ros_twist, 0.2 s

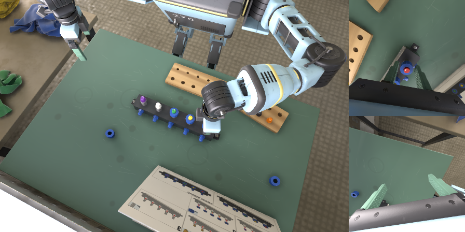R 421 -335 991, 0 0 -100, -93 -37 0, 110. L 556 176 924, 0 0 -100, 96 27 0, 41. Base. Camera 819 156 1628, -34 -13 -93, -32 95 -1

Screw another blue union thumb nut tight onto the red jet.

right_twist: {linear: {x: 0.000, y: 0.000, z: 0.000}, angular: {x: 0.00, y: 0.00, z: 0.00}}
right_gripper: {position: 0.110}
left_twist: {linear: {x: -0.002, y: 0.001, z: 0.000}, angular: {x: 0.00, y: 0.01, z: 0.03}}
left_gripper: {position: 0.021}
cmd_vel: {linear: {x: 0.000, y: 0.000}, angular: {z: 0.00}}
